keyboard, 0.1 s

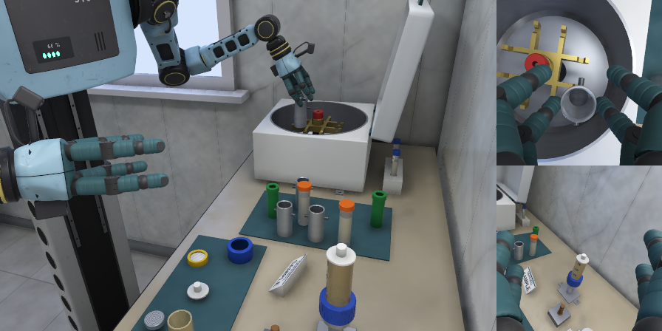R -136 202 428, 91 10 41, 42 -29 -86, 112, tips 19 -66 131, 19 66 131, -19 66 131, -19 -66 131. L 151 350 1125, 48 87 -10, -22 0 -98, 48, tips 19 32 131, 19 -32 131, -19 -25 135, -19 24 135. Base. Camera 602, -2 45 89, 100 5 0

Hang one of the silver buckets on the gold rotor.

L> d10 r1 s3 x1
